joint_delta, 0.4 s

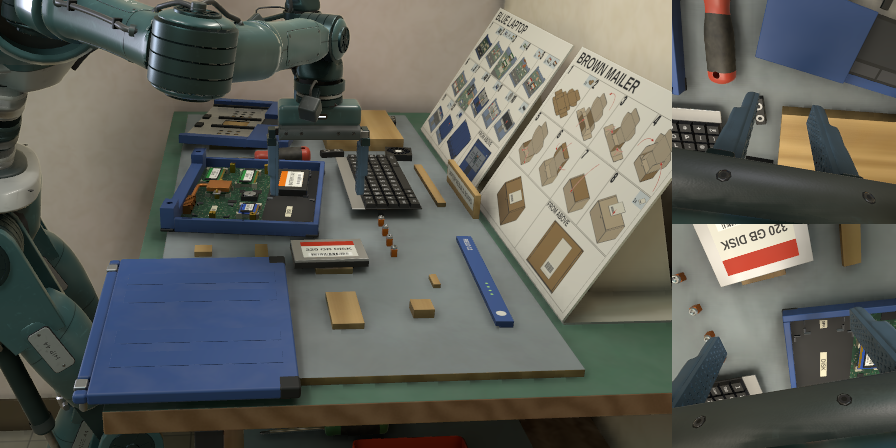R joints 78 68 -86 117 -97 86 -27, 394 -300 95, 0 0 -100, -97 25 0, 110. L joints 101 28 -110 88 -79 75 -146, 506 123 123, 0 0 -100, 38 92 0, 44. Torso joints 420. Base. Camera 3 -1402 506, 33 87 -37, 94 -34 3

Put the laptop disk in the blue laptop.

R467598502466501455353500 L500500500499500500500500 B500500500
